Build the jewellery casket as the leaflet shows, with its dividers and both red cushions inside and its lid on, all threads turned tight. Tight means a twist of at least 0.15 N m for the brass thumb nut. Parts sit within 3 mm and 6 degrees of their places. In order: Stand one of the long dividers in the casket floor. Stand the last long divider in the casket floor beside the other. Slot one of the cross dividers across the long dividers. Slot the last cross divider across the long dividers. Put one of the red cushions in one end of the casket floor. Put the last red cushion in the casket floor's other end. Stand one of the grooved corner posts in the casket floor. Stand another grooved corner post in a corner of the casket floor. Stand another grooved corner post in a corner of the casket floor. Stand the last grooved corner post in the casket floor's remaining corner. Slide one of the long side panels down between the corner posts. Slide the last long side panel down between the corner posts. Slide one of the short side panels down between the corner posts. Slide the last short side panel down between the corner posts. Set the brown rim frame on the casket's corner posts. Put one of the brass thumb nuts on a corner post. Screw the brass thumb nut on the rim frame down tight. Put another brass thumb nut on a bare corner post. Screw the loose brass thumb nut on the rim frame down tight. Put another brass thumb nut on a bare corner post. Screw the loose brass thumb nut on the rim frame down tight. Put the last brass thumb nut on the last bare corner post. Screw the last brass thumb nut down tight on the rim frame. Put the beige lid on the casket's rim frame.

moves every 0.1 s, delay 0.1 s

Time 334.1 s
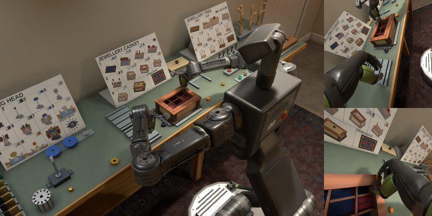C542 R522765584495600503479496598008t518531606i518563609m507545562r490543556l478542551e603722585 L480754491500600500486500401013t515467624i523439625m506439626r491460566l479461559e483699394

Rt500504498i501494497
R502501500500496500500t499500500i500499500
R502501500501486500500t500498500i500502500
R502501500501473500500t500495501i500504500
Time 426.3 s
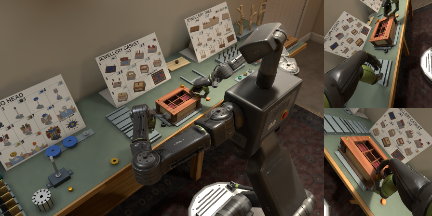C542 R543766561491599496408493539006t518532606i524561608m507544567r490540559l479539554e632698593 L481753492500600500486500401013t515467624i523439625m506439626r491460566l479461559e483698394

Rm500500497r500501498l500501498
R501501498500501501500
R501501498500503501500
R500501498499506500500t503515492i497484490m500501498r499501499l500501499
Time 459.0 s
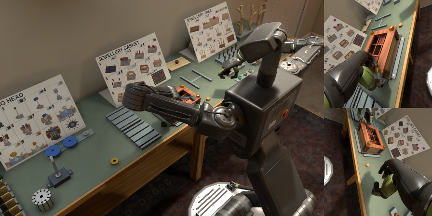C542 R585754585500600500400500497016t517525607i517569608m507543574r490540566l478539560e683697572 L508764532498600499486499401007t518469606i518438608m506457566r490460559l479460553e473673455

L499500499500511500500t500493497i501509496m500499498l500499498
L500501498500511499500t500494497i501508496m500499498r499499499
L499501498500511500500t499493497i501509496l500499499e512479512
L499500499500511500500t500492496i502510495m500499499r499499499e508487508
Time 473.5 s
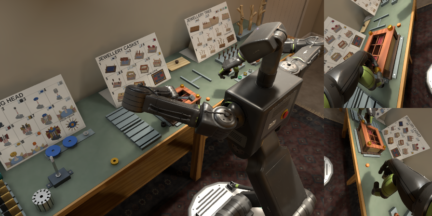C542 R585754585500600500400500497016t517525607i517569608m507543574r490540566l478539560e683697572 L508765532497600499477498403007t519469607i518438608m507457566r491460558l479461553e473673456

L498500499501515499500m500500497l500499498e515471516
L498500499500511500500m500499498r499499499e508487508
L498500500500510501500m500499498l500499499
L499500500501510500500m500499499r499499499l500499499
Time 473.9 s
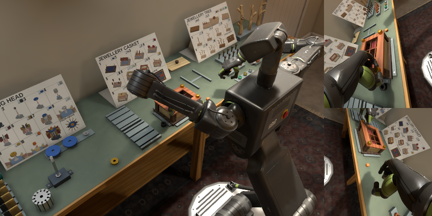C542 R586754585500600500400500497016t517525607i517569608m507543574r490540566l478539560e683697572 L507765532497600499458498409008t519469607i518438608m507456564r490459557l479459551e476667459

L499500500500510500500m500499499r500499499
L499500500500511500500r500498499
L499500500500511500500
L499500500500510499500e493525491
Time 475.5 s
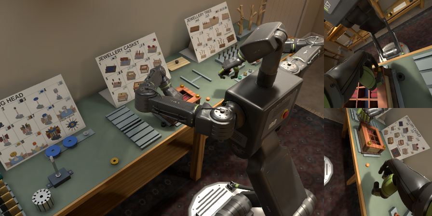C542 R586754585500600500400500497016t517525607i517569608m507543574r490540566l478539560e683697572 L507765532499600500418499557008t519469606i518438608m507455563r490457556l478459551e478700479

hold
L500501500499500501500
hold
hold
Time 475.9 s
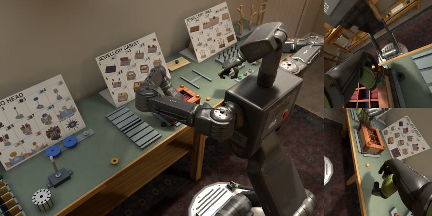C542 R585754585500600500400500497016t517525607i517569608m507543574r490540566l478539560e683697572 L507765532498600500418499558008t519469606i518438608m507455563r490457556l478459551e479700480

L500501499500500500500
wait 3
L500501500500499500500t498495498i501507497
L500501501500496501500t499499499i500502499
L500501501500486501500t500502500i500499500
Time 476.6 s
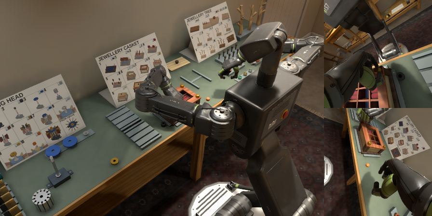C542 R586754585500600500400500497016t517525607i517569608m507543574r490540566l478539560e683697572 L507765532498600500416498554008t519469606i518437608m507455563r490457556l478459551e478700479

L500500501500473500500t500504500i500497500
L500500500501459500500t500504501i500497500e484497467
L499500498501449501500t500503500
L499500497501445500500t500501500e483490452
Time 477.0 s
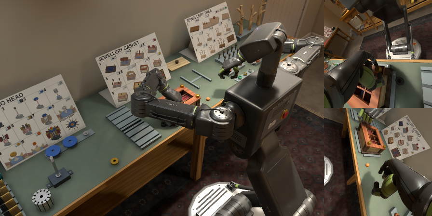C542 R586754585500600500400500497016t517525607i517569608m507543574r490540566l478539560e683698572 L507765533497600499400497504014t519473607i518434608m507455563r490457556l478459551e473700467

L500499498502445500500t499500500i500499500m500501505r500502504l500500503
L500500499502451500500t498499500i499499500m500502507r500501503l500501503
L500501499501456499500m500502507r500502507l501502506e496477475
L500500499501461500500m500500506r500500504l500501504
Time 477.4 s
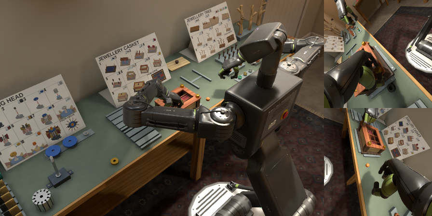C542 R585754585500600500400500497016t517525607i517569608m507543574r490540566l478539560e683697572 L507765533497600499424497435013t518473607i517433608m507457569r490459560l478460554e469693452

L501500499502468500500m500500505r500500504l500500503
L502501498501474499500r500500502l500500502
L501500498500476499500r500500502e505475505
L501500498500477500500
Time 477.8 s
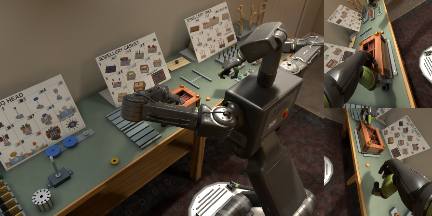C542 R585754585500600500400500497016t517525607i517569608m507543574r490540566l478539560e683697572 L507765533498600499458498409013t518473607i517433608m507457574r490459564l478460558e470682451

L501501498500475500500r500501501l501500501
L501502498500470500500r500501501
L499501499501467500500
L499501500501465501500r500500501e498517506
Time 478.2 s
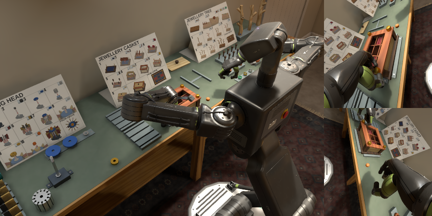C542 R585754585500600500400500497016t517525607i517569608m507543574r490540566l478539560e683697572 L507765532498600499499499400013t518473607i517433608m507457574r490460565l479461559e469688450

L500501500501457501500
L501501500501448501500e505514535
L500501500501444501500
L500501500501444501500e517512553
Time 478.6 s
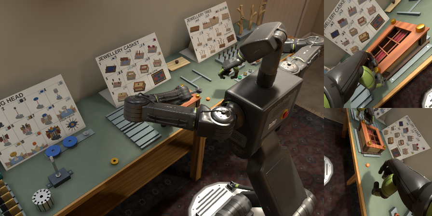C542 R586754585500600500400500497016t517525607i517569608m507543574r490540566l478539560e683697572 L507764533498600500573501432013t518473607i517433608m507457574r490460566l479460559e471695463

L500501499500444501500
L500501499500446501500e522508546
L501502498499455500500e521492539
L500501498499467500500e518480528
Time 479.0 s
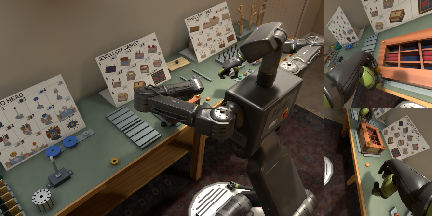C542 R586754585500600500400500497016t517525607i517569608m507543574r490540566l478539560e683697572 L507765533498600500600502496013t518473607i517433608m507457574r490460566l479460559e479698481

L500500498500482501500
hold
hold
hold
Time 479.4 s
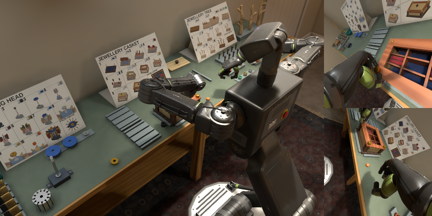C542 R586754585500600500400500497016t517525607i517569608m507543574r490540566l478539560e683697572 L507764532497600500600503506013t518473607i517433608m507457574r490460566l479460559e482695485

hold
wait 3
L499501498t500495500i501506500
L498501497500503500500
L499501498500514500500i501506500e496490493
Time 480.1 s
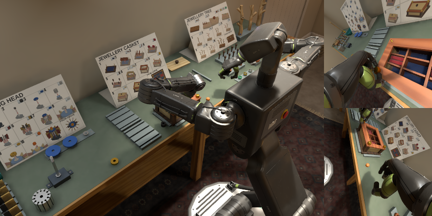C542 R586754585500600500400500497016t517525607i517569608m507543574r490540566l478539560e683697572 L507764532497600500600503506009t518471607i518436608m507457574r490460566l479460559e481695485

L499501498499527500500t500501499i500502499
L500501498499540499500t500497498i501505497m500500498r500500498l500500499
L500501498499550499500t500493496i501508495m500500497r500500497l500500497e481483463
L500500498500555499500t500492496m500500497
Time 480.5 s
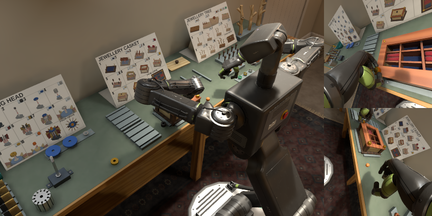C542 R586754585500600500400500497016t517525607i517569608m507543574r490540566l478539560e683697572 L507765532498600499592502461008t518470606i518438608m507457573r490460565l479460558e476689474

L500500498500557499500t500490496i502510495m500500497r500500497e483484450
L500500498500557500500m500500497r500500497l501499498
L500500498500555500500m500500497l501499498e493480461
L500500498500550499500m500500497r500500497l500499498
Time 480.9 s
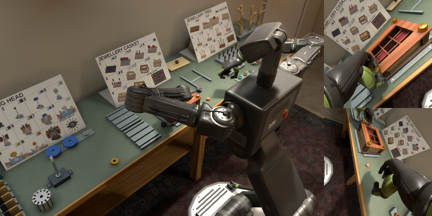C542 R585754585500600500400500497016t517525607i517569608m507543574r490540566l478539560e683697572 L507765532497600499532500405008t519470606i518437608m507457569r490460561l479460555e471682456

L501501497500544499500e507465495
L501501498500537499500m500500497r500499497l500500498
L500500498500525499500e518461519
L498500499501514499500m500499497r500499498l500499498e512478512
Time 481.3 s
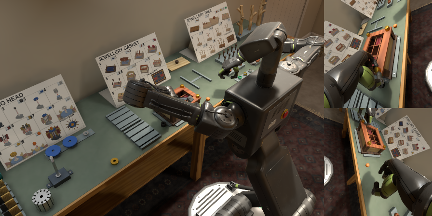C542 R586754585500600500400500497016t517525607i517569608m507543574r490540566l478539560e683697572 L507765532497600499469498405007t518469607i518437608m507457565r490459558l479459553e475668459

L498500499501510500500e504493503
L498500500501510501500e496506495
L498500500500510500500m500499499r499499499l500500499
L498500500500510500500
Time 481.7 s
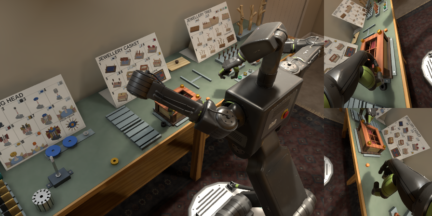C542 R586754585500600500400500497016t517525607i517569608m507543574r490540566l478539560e683697572 L507765532497600500456498410008t519469607i518437608m507456563r490459557l478458552e474670457

L498500500500510500500
L498500500500511500500
L498500500500511500500e493524490
L498500500500511500500
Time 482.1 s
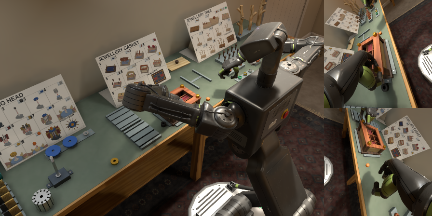C542 R586754585500600500400500497016t517525607i517569608m507543574r490540566l478539560e683697572 L507765532497600499441498420008t520469607i518437608m507455563r490458556l478458551e470681453

L498500500499521500500e494533494
L498500500499535500500e496545503
L498501499499545499500
L498501499499551499500
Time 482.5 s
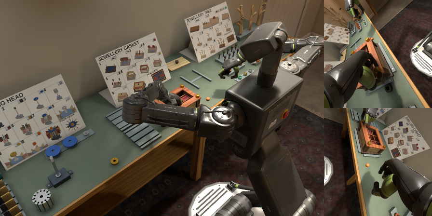C542 R586754585500600500400500497016t517525607i517569608m507543574r490540566l478539560e683697572 L507765532497600499415497447008t520469607i518437608m507455563r490458556l478458551e469696455

L498501500499555500500t498491496r500499499e512511543
L498501500499556500500
L498501499499553500500e518500545
L499501499498543500500
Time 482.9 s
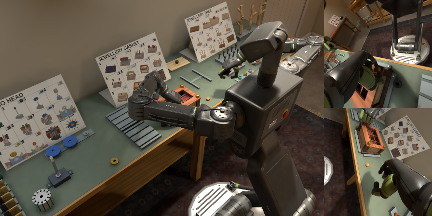C542 R586754585500600500400500497016t517525607i517569608m507543574r490540566l478539560e683697572 L507765532498600500403498524008t519469607i518437608m507455563r490457556l478458551e475700473

L499501499498530500500
L499501499499515500500
hold
hold
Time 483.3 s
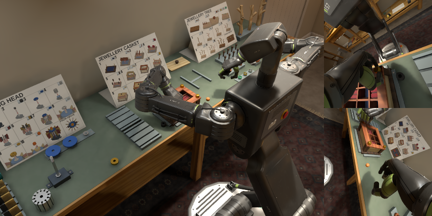C542 R586754585500600500400500497016t517525607i517569608m507543574r490540566l478539560e683697572 L507765532499600500418499558008t518469607i518437609m507455563r490457556l478458551e478700480

L499501499500499501500t499493496i501510495
L499501499500496501500t500497498i501504498
L499501500500486501500t500501500i500499500
L499500500500473500500t501503500i500497500e490498481
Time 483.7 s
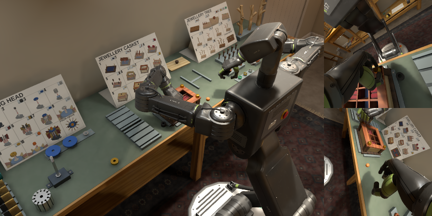C542 R586754585500600500400500497016t517525607i517569608m507543574r490540566l478539560e683697572 L507765532497600499414498551009t518469606i518436608m507455563r490457556l478458551e477700478

L499500499501459500500t500504501i499496500
L499500499501449500500t500503500e482493457
L500501498501445500500i500499500
L501500498502445500500m500501504r500501504l500501503
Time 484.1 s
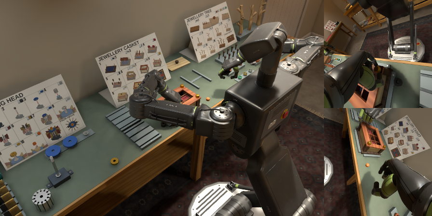C542 R585754585500600500400500497016t517525607i517569608m507543574r490540566l478539560e683697572 L507765533497600499400497494014t518473607i517433608m507455563r490457556l478458551e471698462

L501499498502450500500m500501507e492486464
L500500499501456500500i500500499m500502507r500503504l501503504e496474475
L500500500501461500500m500500506r500501505l501501504
L501501499502468499500m500500505r500500504e502471493
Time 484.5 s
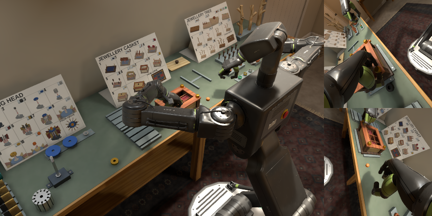C542 R585754585500600500400500497016t517525607i517569608m507543574r490540566l478539560e683697572 L507765532497600498429497430013t518473606i517433608m507457570r490460560l478461555e469689451

L502500499502473499500r500500504l500500503
L501500498500475500500r500500502e502487499
L501500498500476500500r500500502l500500502
L500501498500473500500r500500502
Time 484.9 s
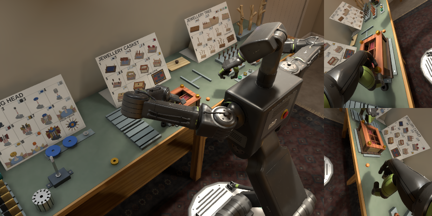C542 R586754585500600500400500497016t517525607i517569608m507543574r490540566l478539560e683697572 L507765532497600499463498407014t518473606i517433607m507456574r490459565l478461558e469683449

L501501499500470500500l501500501
L500501500501467500500
L499501500501463500500
L499501499501454501500
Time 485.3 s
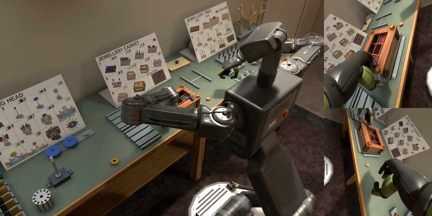C542 R585754585500600500400500497016t517525607i517569608m507543574r490540566l478539560e683697572 L507765532498600499508499400014t518473606i517433607m507456574r490460566l479461559e469692450

L500501500501447501500e507515539
L501501500501444501500
L500501500501444501500e516513551
L500502499500444501500e520512550
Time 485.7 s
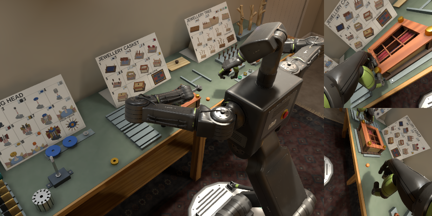C542 R585754585500600500400500497016t517525607i517569608m507543574r490540566l478539560e683697572 L507765532498600500576501435014t518473606i517433607m507456574r490460566l479461559e473699468

L501502498500448501500e522498547
L501501498499457501500e520482540
L500500498499470501500e517478528
L500500498499485500500
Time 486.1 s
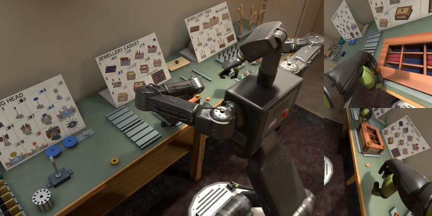C542 R586754585500600500400500497016t517525607i517569608m507543574r490540566l478539560e683697572 L507765532497600500600503502014t518473606i517433607m507456574r490460566l479461559e481696484

hold
hold
L499501499500500500500
hold
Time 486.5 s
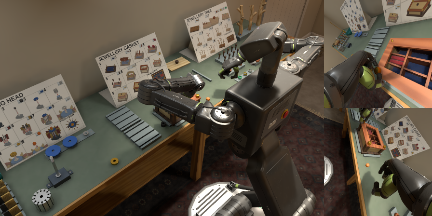C542 R585754585500600500400500497016t517525607i517569608m507543574r490540566l478539560e683697572 L507765532498600499600502506014t518473606i517433607m507456574r490460566l479461559e481695484

hold
hold
hold
L501501499500501500500t500495500i500505500
L501501498500503500500
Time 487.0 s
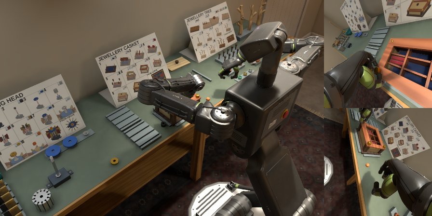C542 R586754585500600500400500497016t517525607i517569608m507543574r490540566l478539560e683697572 L507765532498600499600502505010t518471607i517435608m507456574r490460566l479461559e481695485

L501500498500512500500i501505500
L500500499500522500500t499502500i500501500
L500501498500526500500t500496497i501506497m500500499r500500498l500500499e491488485
L500501498500527500500t501489494i502511494m500500497r500500497l500500497
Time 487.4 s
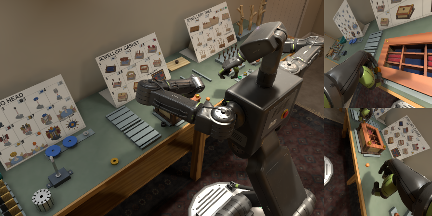C542 R585754585500600500400500497016t517525607i517569608m507543574r490540566l478539560e683697572 L507765532497600499598502479009t518470606i518437608m507456574r490460566l479461559e479692480

L500500498500527500500t502484492i503515491
L500500499500526499500t501486493i503514492m500500497r500500497l501499497e491489480
L500500499500526499500t500488495i502512494m500500497r500500497
L500500499500527500500t500490496i502511495m500500497l501499498
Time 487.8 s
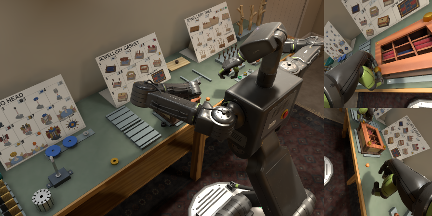C542 R585754585500600500400500497016t517525607i517569608m507543574r490540566l478539560e683697572 L507765532498600499582501443007t519469606i518437607m507456570r490460562l479460556e475689472

L500500499500527500500t499494497i501508497m500500497r500500497l500500498
L500500499500526500500m500500497l500500498e493489477
L500500499500526499500m500500497r500499497l500500498
L501500499500527499500m500500497r500499497l500499498
